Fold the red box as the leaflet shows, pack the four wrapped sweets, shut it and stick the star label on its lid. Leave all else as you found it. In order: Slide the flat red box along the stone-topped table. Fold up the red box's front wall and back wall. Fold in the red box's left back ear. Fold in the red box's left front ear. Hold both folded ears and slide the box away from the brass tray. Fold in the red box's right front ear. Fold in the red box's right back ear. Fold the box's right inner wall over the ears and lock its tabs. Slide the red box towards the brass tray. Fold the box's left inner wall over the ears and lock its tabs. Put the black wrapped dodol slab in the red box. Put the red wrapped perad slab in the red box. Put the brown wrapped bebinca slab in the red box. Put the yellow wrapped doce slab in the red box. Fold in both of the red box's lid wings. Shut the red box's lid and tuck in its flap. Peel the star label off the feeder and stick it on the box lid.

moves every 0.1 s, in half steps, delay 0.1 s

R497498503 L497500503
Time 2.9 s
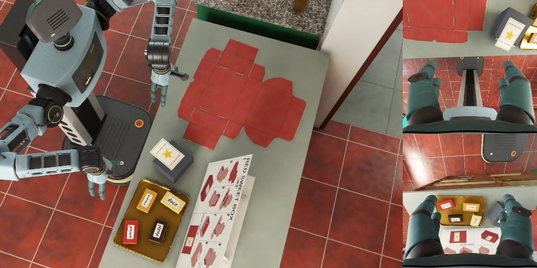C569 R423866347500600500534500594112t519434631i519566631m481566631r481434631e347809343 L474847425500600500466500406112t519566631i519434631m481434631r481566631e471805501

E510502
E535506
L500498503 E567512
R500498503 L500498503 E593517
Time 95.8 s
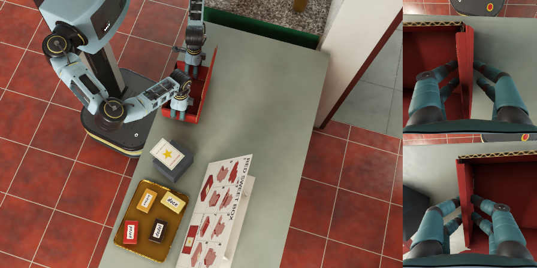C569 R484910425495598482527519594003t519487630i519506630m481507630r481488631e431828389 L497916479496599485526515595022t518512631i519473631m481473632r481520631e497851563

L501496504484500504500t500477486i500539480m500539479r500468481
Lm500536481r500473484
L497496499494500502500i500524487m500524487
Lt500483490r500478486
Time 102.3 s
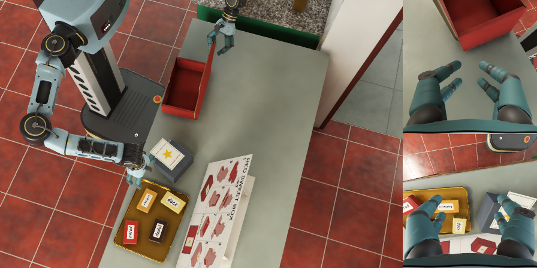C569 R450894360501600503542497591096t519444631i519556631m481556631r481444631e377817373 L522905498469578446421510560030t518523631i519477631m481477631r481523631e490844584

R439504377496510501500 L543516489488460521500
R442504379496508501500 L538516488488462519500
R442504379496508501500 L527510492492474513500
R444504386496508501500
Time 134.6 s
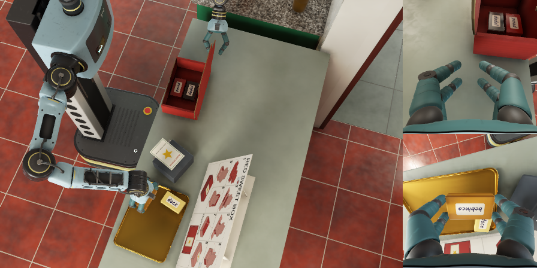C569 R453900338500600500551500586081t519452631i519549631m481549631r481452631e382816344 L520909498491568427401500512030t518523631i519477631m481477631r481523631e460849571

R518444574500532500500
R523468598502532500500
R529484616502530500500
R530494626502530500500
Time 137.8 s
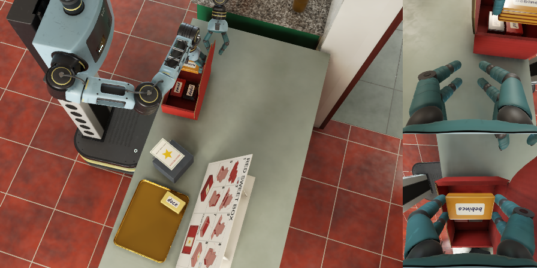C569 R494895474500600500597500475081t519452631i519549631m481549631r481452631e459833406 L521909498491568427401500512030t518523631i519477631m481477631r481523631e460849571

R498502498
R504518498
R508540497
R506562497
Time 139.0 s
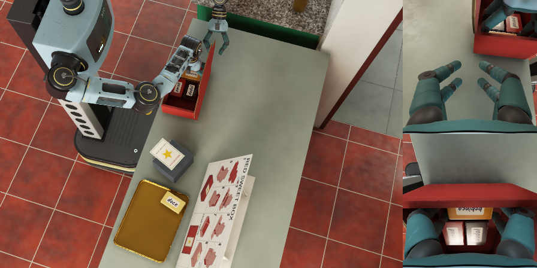C569 R495916474500600500597500475081t519452631i519549631m481549631r481451631e456842411 L521909499491568427401500512030t518523631i519477631m481477631r481523631e460849571

Rt500496500i500504500m500504500r500496500
hold
R498500498t500497500r500497500
hold
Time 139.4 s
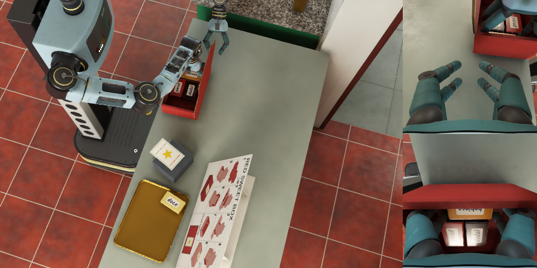C569 R495916474500600500597500475089t519448631i519553631m481553631r481448631e456842411 L521909499491568427401500512030t518523631i519477631m481477631r481523631e460849571

hold
hold
Rm500501500
hold
R496498496
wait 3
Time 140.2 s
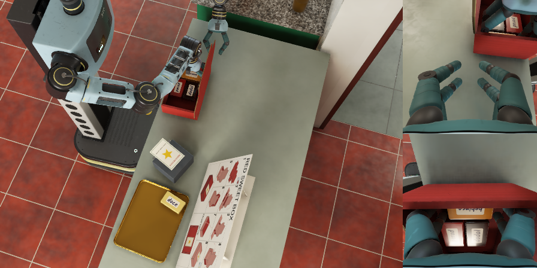C569 R495916474500600500597500475091t519446631i519553631m481554631r481447631e456842411 L521909499491568427401500512030t518523631i519477631m481477631r481523631e460849571

hold
R498466498
R498434498
R498410498
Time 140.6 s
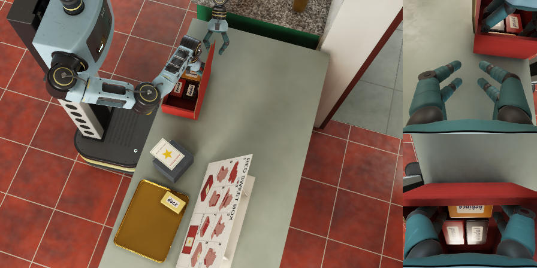C569 R495915474500600500597500475091t519446631i519553631m481554631r481447631e456842410 L521909499491568427401500512030t518523631i519477631m481477631r481523631e460849571

R495404494t500497500i500503500m500502500r500497500
R488408483500504500500
R478418464500506500500t500498500i500502500r500498500e507462453
R468444431500508502500
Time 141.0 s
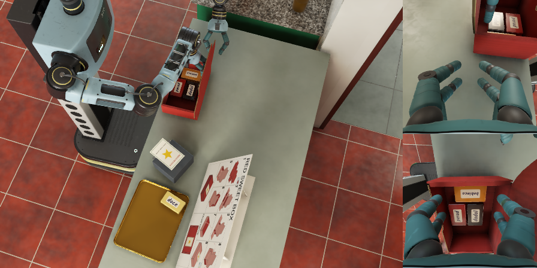C569 R494898473501600500597499474095t519444631i519556631m481555631r481444631e458836406 L521909499491568427401500512030t518523631i519477631m481477631r481523631e460849571

R465470397498508502500
R462492375498508502500
R461498365498508502500
R461502365500508502500
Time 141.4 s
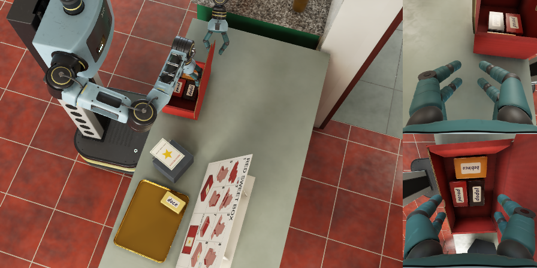C569 R489893456501600500595499470096t519444631i519556631m481556631r481444631e456832390 L521909499491568427401500512030t518523631i519477631m481477631r481523631e460849571

R461502365500510502500e436488388
R461502365498510502500
R461500365498510502500
R463500363498508502500
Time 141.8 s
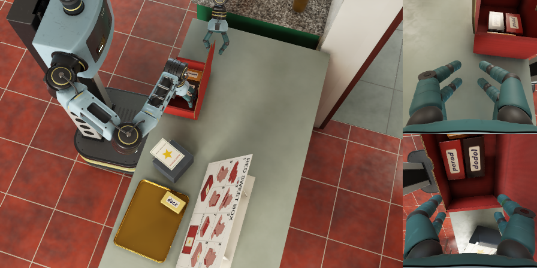C569 R484893436501600501594500465096t519444631i519556631m481556631r481444631e445831370 L521909499491568427401500512030t518523631i519477631m481477631r481523631e460849571

R467502363498508502500
R473502362498508500500
R481502361500508500500
R489500362500508500500e416474453
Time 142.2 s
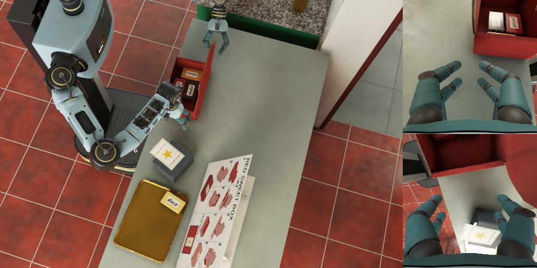C569 R478893413500600500592500461096t519444631i519556631m481556631r481444631e429828355 L521909499491568427401500512030t518523631i519477631m481477631r481523631e460849571

R497500362498510502500
R501500363498510502500
R501500363498508500500
R501500363498508500500
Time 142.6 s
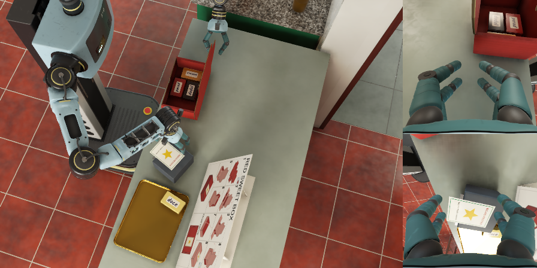C569 R478893387500600501589501455096t519444631i519556631m481556631r481444631e415824348 L521909498491568427401500512030t518523631i519477631m481477631r481523631e460849571

R501498363498508500500
R501498363498510500500
R501500363498510498500
R502504367498508498500
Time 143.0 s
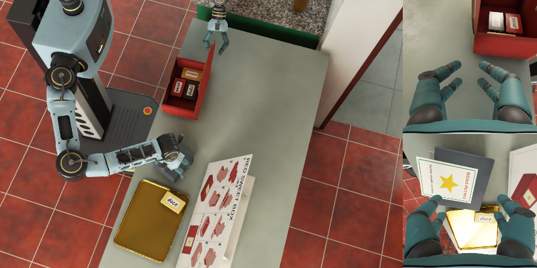C569 R478893363499600500587501451096t519444631i519556631m481556631r481444631e406822345 L520909498491568427401500512030t518523631i519477631m481477631r481523631e460849571

R500514373500508500500
R498538386500508500500
R493562400498508500500e517512504
R493554434
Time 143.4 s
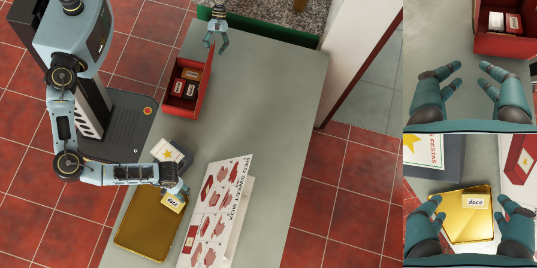C569 R479895344499600501585501447096t519444631i519556631m481556631r481444631e404823345 L520909498491568427401500512030t518523631i519477631m481477631r481523631e460849571

R496532466
hold
R498500500
hold
